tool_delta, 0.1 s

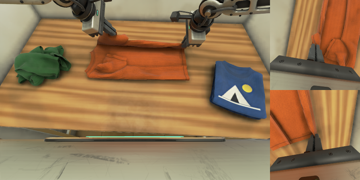R 216 388 422, 1 96 30, 3 -30 95, 4. L -90 331 427, 45 83 33, -7 40 -91, 3. Base. Head 0 63. Camera 1244, 0 89 45, 100 0 0

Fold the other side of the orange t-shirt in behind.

R500491500495500500497 L503524496496499516498 B500500500
